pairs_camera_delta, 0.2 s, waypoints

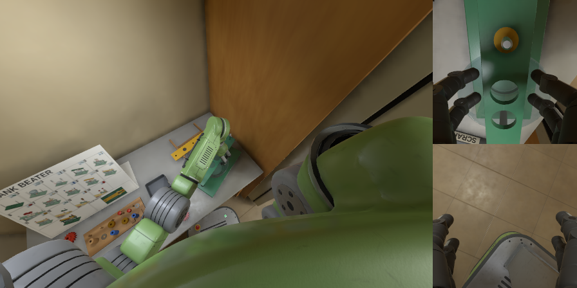R 313 691 866, 37 69 62, -49 71 -50, 126, tips 18 -74 147, 18 74 147, -18 74 147, -18 -74 147. L 5 66 753, 0 50 87, 84 48 -27, 65, tips 19 40 146, 18 -41 147, -18 -41 147, -18 41 147. Base. Head -20 60. Camera 1661, 0 -50 -87

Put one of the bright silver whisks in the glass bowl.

R: position x=+0 y=-1 z=+0 rotation rx=+0.5 ry=+0.0 rz=+0.2 index index_x=+0 index_y=+0 index_z=+0 middle middle_x=+0 middle_y=+0 middle_z=+0 ring ring_x=+0 ring_y=+0 ring_z=+0 | L: position x=-12 y=-9 z=-18 rotation rx=-0.2 ry=+0.0 rz=+0.0 grip=-23 thumb thumb_x=+0 thumb_y=-12 thumb_z=+0 index index_x=+0 index_y=+12 index_z=+0 middle middle_x=+0 middle_y=+12 middle_z=+0 ring ring_x=+0 ring_y=-12 ring_z=+0 | base forward=+0 left=+0 turn_left=+0.0
